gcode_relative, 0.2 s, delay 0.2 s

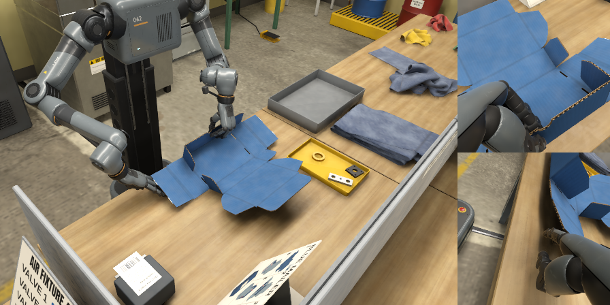R 467 -373 837, -8 -19 -98, 33 92 -20, 49, tips 27 82 94, 33 143 96, 6 152 102, -22 146 96. L 479 -9 933, -42 -24 -87, -91 8 41, 0, tips 17 -33 123, 23 -47 124, 6 -47 121, -12 -46 119. Base. Camera 1296 -775 1804, -52 55 -65, 69 72 5

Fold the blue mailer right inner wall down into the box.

T1 G91 G1 X2.8 Y21.0 Z-2.8 A1.8 B-0.4 C1.7 S50.3
T2 G91 G1 X-1.1 Y0.2 Z-2.1 A0.0 B-0.5 C0.1 S0.0
